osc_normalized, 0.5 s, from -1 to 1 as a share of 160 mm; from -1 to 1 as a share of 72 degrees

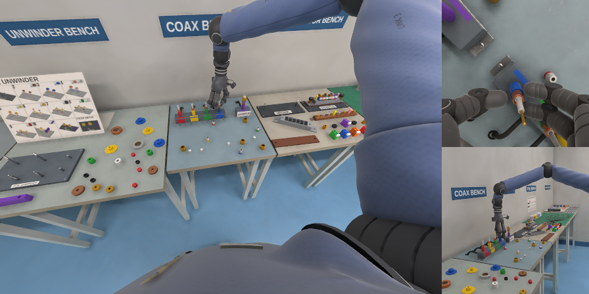R 840 -139 70, -7 7 -100, -71 69 10, 20, tips 0 -23 159, 15 20 160, -15 20 160. Base. Camera 133 -18 568, 63 -11 -77, -18 -98 0

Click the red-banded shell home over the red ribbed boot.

[-0.008, 0.006, 0.261, 0.001, 0.001, -0.049, 0.57, 0.000, -0.009, 0.003, 0.000, 0.014, 0.000, 0.000, 0.017, 0.004, 0.000, 0.000, 0.000]
